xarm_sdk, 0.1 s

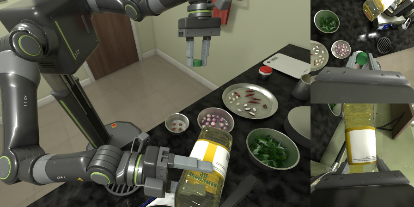R 670 -496 299, 100 3 -9, 8 24 97, 74. L 645 -178 372, 0 -41 -91, -87 -45 20, 35. Camera 643 -629 664, -22 66 -72, 97 20 -12
right.set_servo_cartesian([669.6, -496.3, 298.5, 95.4, 13.9, 92.7])
right.set_gripper_position(572)
left.set_servo_cartesian([644.9, -177.6, 371.9, 167.5, -20.9, -57.8])
left.set_gripper_position(271)

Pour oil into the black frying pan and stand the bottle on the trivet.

right.set_servo_cartesian([669.2, -495.9, 300.3, 94.9, 13.5, 92.7])
right.set_gripper_position(498)
left.set_servo_cartesian([644.4, -177.3, 372.2, 167.5, -21.0, -57.8])
left.set_gripper_position(211)
